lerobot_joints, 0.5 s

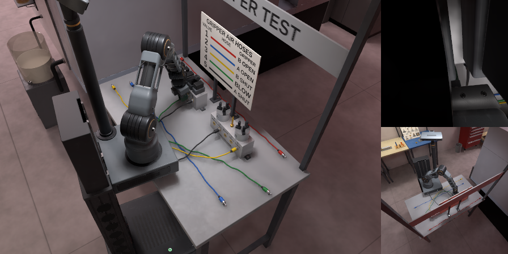R joints -48 40 111 -17 22 54, 377 322 55, 18 3 -98, 15 -99 -1, 15. Torso joints 583. Base. Camera -88 -848 1227, 26 61 -75, 92 -40 0
{"j1.pos": -48.0, "j2.pos": 39.5, "j3.pos": 111.0, "j4.pos": -16.9, "j5.pos": 22.0, "j6.pos": 54.5, "grip.pos": 16, "t1.pos": 583.1, "forward.pos": 0.0, "left.pos": 0.0, "turn_left.pos": 0.0}

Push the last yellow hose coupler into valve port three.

{"j1.pos": -48.3, "j2.pos": 39.3, "j3.pos": 111.3, "j4.pos": -17.2, "j5.pos": 22.0, "j6.pos": 55.0, "grip.pos": 35, "t1.pos": 583.1, "forward.pos": -0.5, "left.pos": 0.0, "turn_left.pos": 0.2}
